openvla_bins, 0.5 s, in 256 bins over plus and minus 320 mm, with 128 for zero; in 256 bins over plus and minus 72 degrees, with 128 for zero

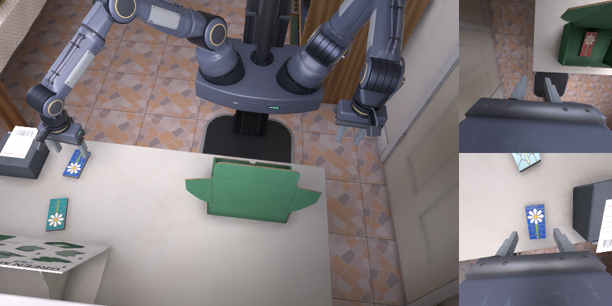R -479 -7 1133, -6 56 83, -98 -19 7, 74. L 312 -38 983, -5 56 83, -99 -14 3, 36. Base. Camera 1790, 5 -57 -82

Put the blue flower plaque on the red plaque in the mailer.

126 140 146 128 128 128 172 128 128 128 128 128 128 83 128 128 128
